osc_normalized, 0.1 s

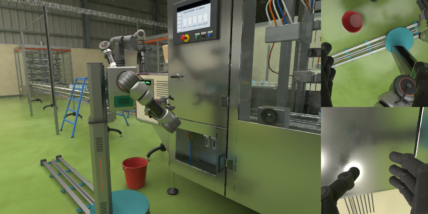R 478 179 976, 89 42 -15, -13 -6 -99, 47, tips 0 -34 145, 23 32 147, 0 31 147, -23 31 147. L 276 398 1320, 0 0 -100, 0 -100 0, 126, tips 0 76 145, 23 -74 147, 0 -74 147, -23 -74 147. Base. Camera -95 -1479 1248, 27 95 -17, 96 -28 -2

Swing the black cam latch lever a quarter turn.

[0.000, 0.000, 0.013, 0.000, 0.000, 0.000, 0.24, 0.000, 0.000, 0.000, 0.000, 0.000, 0.000, 0.000, 0.000, 0.000, 0.000, 0.000, 0.000, 0.000, 0.000, 0.013, 0.000, 0.000, 0.000, -1.00, 0.000, 0.000, 0.000, 0.000, 0.000, 0.000, 0.000, 0.000, 0.000, 0.000, 0.000, 0.000, 0.000, 0.000, 0.000]
